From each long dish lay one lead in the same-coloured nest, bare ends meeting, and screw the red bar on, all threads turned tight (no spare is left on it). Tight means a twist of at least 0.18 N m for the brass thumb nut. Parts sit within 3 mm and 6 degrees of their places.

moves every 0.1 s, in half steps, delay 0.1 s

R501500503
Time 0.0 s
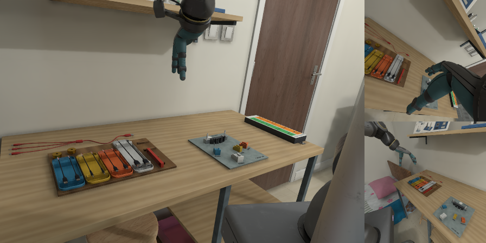C520 R499522397500600500483500599081t513490603i518589604m503590605e578477338

B503500505
B509499517
B518499533
B526499547
R502500505 B533498558
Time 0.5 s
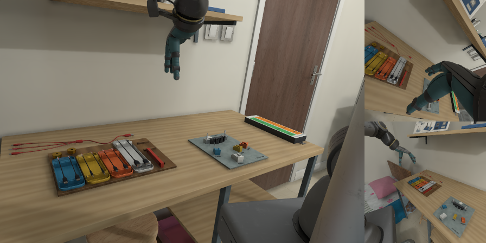C520 R494522396500600500476500597081t513490603i518589604m503590605e576477342

B537498566
R503498502 B538499569
B536499567
B533499561
B528499551
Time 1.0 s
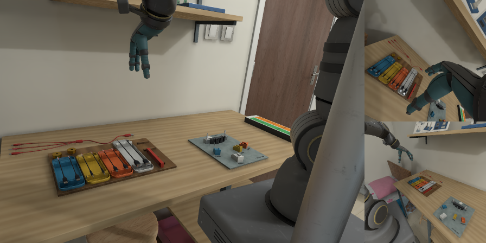C520 R475522392500600500453500588081t513490603i518589604m503590605e568477359

B520499537
B511499521
hold
hold
hold
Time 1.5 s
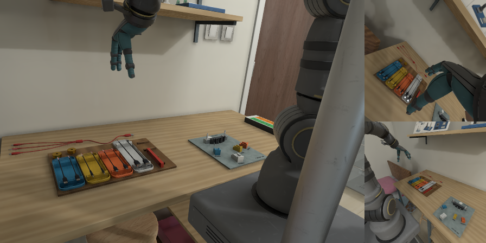C520 R468522389500600500445500583081t513490603i518589604m503590605e563477366

hold
hold
hold
hold
Ri501500500m501500500
Ri502500500m502500500
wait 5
R501504502
R501516502e500516500
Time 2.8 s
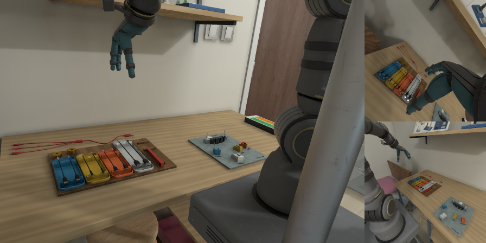C520 R468522389500600500445500584081t513490603i520589604m505590605e563477366

R501534502e500534500
R500550503e500550500
R500556503e500556500
R500552503e500556500
R501538502e500544500
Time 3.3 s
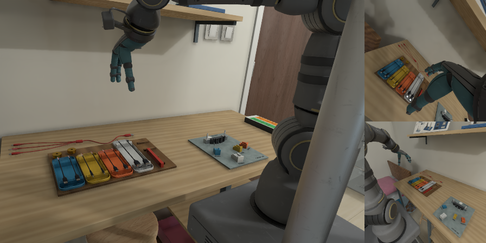C520 R468530389500600500445500584081t513490603i520589604m505590605e563483366

hold
hold
hold
hold
R496514511500486500500t500502501i500495501m500497500
R493530519500472500500t500508501i500489501m500492500
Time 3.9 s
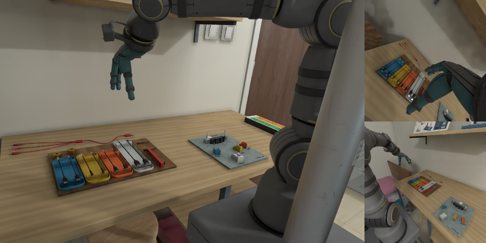C520 R468534388500600500445500584081t513490603i520589604m505590605e563489366

R488542526500460500500t500512501i500486501m500488500
R488548529500454500500t500512501i500488500m500488500
R487550527500452500500i500489500m500488500
R488550529498452501500t500506499i500489500m500488500
R488550529498452501500t500503498i500489500m500488500
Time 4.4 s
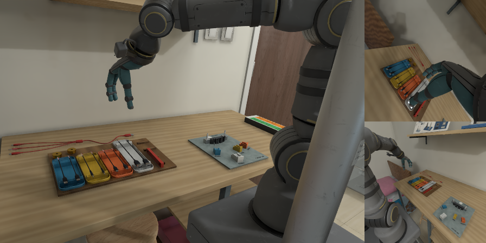C520 R466541393501600500426500567058t513503606i520572605m505575605e565489366

R486550530498452501500t500506499i500488500m500488500
R486550530500452500500t500510500i500487500m500488500
R486550530500452500500t500511500i500489500m500488500
R486550530501452502500t500511500i500494500m500492500
R486550530501452502500t500511500i500496500m500494500
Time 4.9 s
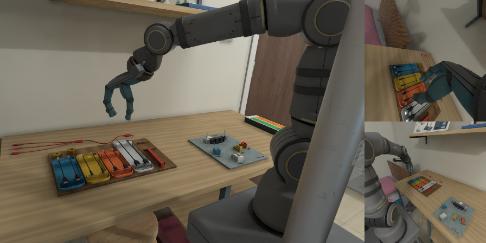C520 R463552398501600499408501539030t513513605i520554606m505557606e562489368

R486550530501452502500t500511500
R486550530501452502500t500503499i500497499m500497499
R486550530501450502500t501512496i499493497m500492497
R486550530501450502500t500504500i500501500m500499500
R485550529498450501500t500507499i500499500m500498500
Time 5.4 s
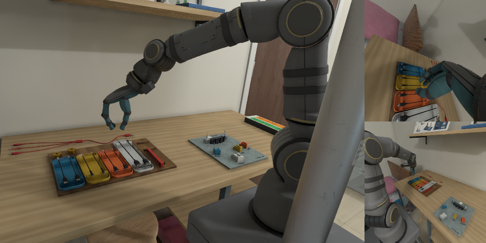C520 R460562404501600500400501506011t513525604i520548605m505549605e553490372

R485550529498450501500t501510497i499496499m500497498
R485550529498450501500t500497501i500502501m500502501
R488550529500452503500t499496502i501503501
R487554527500452503500i501505501
R488558529501452502500
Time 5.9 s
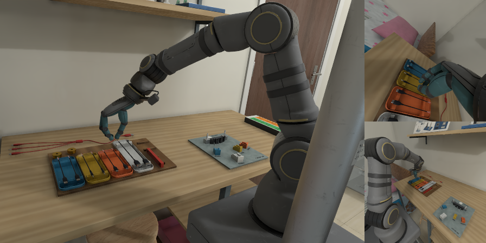C520 R457572409500600500404500472006t513530604i519549605m505549605e541495380

R490562525500458500500m500501500
R493562519500468500500
R496554511500480500500
R498542507
R500526503e487510503
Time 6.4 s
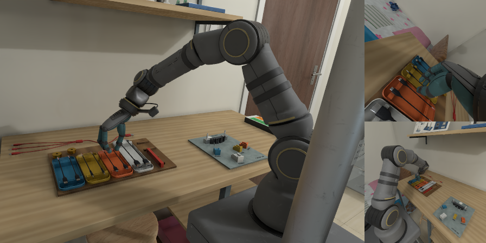C520 R455585413500600500415500448010t512528605i520551605m505551605e532502388

Re492504497
hold
hold
hold
hold
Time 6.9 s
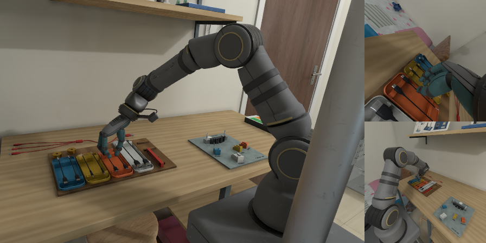C520 R455588414500600500416500446010t512528605i520551605m505551605e530504389

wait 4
R501498502
hold
hold
R501514502
R501532502
R498542501
R498540501
R500528500
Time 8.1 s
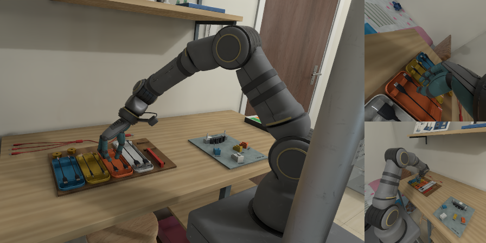C520 R455592414500600500416500446010t512528605i520551605m505551605e529505390

hold
R501506502
hold
hold
hold
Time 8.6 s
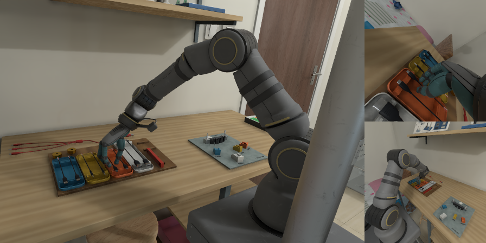C520 R455595414500600500416500446010t512528605i520551605m505551605e528506391

Rt500507500i500495500m500495500
hold
Ri500495500m500495500
Rt500505500i500494500m500494500
Rt500503499i500499500m500499499
hold
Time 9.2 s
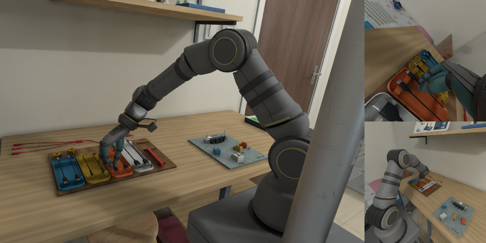C520 R455595414500600500416500446000t512533605i520546606m505546606e528506391

R500498500
R500494500
R500486500
R501476502
R501466502
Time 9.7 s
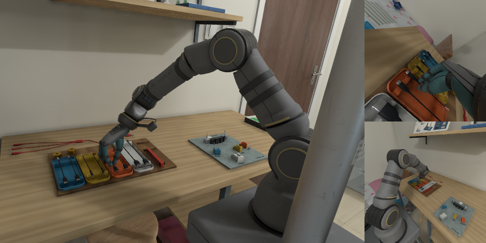C520 R455595414500600500416500446000t512534605i520547606m505547605e528506391

R501460502
R501464502
R501476502
hold
hold
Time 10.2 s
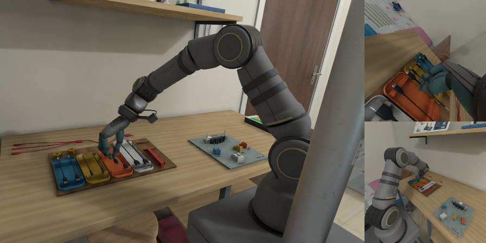C520 R455588414500600500416500446000t512534605i520547606m505547605e530504389

hold
hold
R520494512498498501500
R541490526497494500500
R568490542497492500500
R586496555499490498500
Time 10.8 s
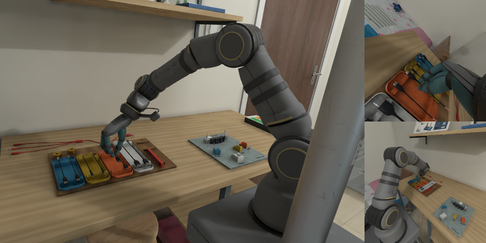C520 R457587415500600500416500445000t512534605i520547606m505547605e531503390

R603498565499488498500
R614500571499486498500
R620498576499484498500
R623500576499484498500e526498525
R624500578499484498500e523502527
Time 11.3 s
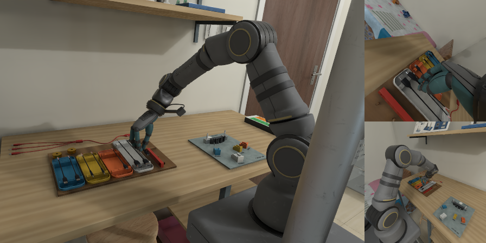C520 R477587428500600499421500438000t512534605i520547606m505547605e538501394

R626500577499484498500e522508531
R624500578499484498500
R624500578499486498500
R624500578499486498500
R626500577499486498500
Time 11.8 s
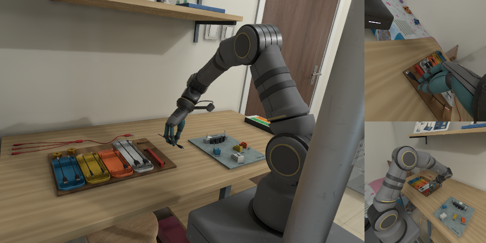C520 R502587443501600498429499430000t512534605i520547606m505547605e543503400

R623500576499484498500
R623500576499484498500
R624502578499484498500
R624500578499484498500e525546557
R623500576500484497500
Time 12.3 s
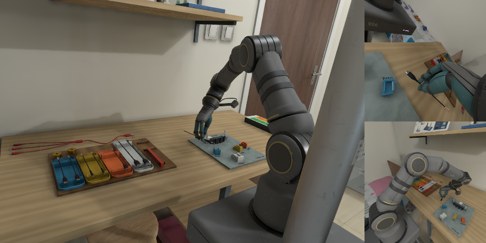C520 R527587458502600498436499423000t512534605i520547606m505547605e549508411

R622500575500484497500
R615502570500486497500
R604502563499488498500
R588504554499490498500
R573506545499490498500
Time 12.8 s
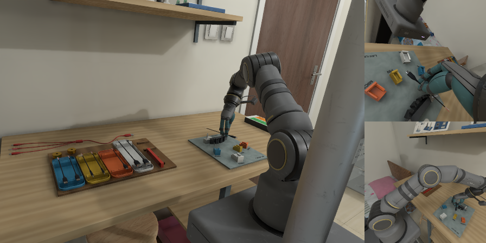C520 R552587472503600497445499417000t512534605i520547606m505547605e556520422

R551512532
R533518520502494499500
R515516508
hold
hold
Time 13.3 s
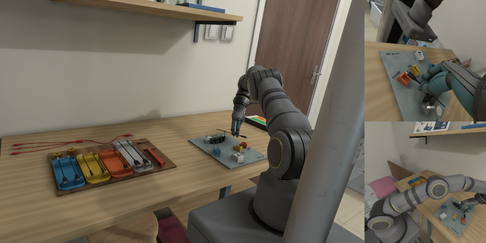C520 R562590479504600497449499414000t512534605i520547606m505547605e562530428

hold
hold
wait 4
R496512498499498498500
R492524499499496498500
R492532499
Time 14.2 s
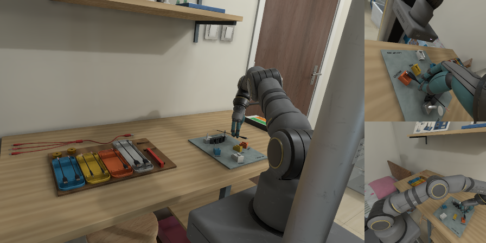C520 R562591478504600497450500414000t512534605i520547606m505547605e562530428

R494530500
R497522500
hold
R500504500
hold
